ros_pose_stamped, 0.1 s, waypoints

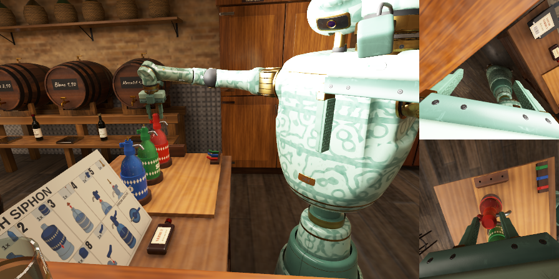R 365 -678 271, -10 -13 -99, -77 63 0, 44. L 464 282 409, 0 0 -100, 0 -100 0, 110. Base. Camera 775 401 531, -52 -79 -33, -83 56 -4
right_pose: {position: {x: 0.3654, y: -0.6784, z: 0.2714}, orientation: {x: 0.427, y: -0.900, z: 0.038, w: 0.076}}
right_gripper: {position: 0.0438}
left_pose: {position: {x: 0.4643, y: 0.2818, z: 0.4089}, orientation: {x: -1.000, y: 0.000, z: -0.002, w: 0.001}}
left_gripper: {position: 0.1100}
base: {forward: 0.0000, left: 0.0000, turn_left: 0.000}

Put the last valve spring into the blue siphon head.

right_pose: {position: {x: 0.3654, y: -0.6784, z: 0.2754}, orientation: {x: 0.427, y: -0.900, z: 0.036, w: 0.076}}
left_pose: {position: {x: 0.4646, y: 0.2814, z: 0.4097}, orientation: {x: -1.000, y: 0.000, z: 0.000, w: 0.000}}
base: {forward: 0.0002, left: 0.0004, turn_left: 0.000}
